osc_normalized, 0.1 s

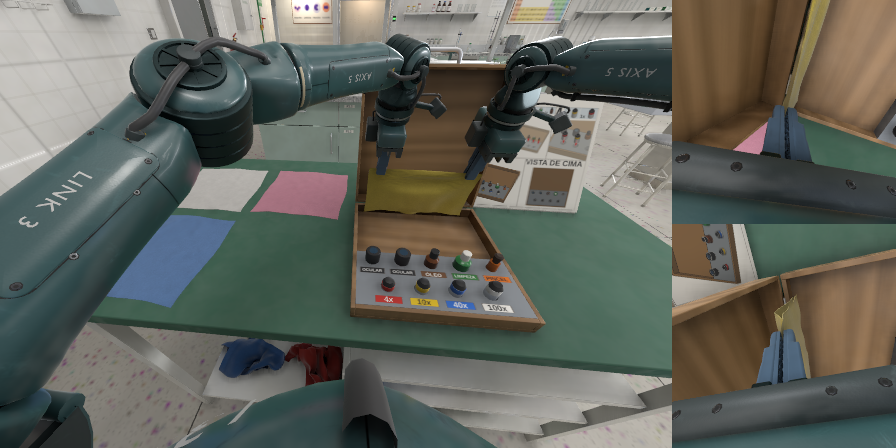R 600 -248 946, 26 0 -97, -97 -3 -26, 2. L 601 -49 948, 26 3 -97, -97 -1 -26, 2. Base. Head 6 40. Camera 114 8 1182, 76 8 -64, 10 -100 0

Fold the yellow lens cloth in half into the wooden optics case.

[0.000, 0.000, 0.000, 0.000, 0.000, 0.000, 0.92, 0.000, 0.000, 0.000, 0.000, 0.000, 0.000, 0.91, 0.000, 0.000, 0.000, 0.000, 0.000]
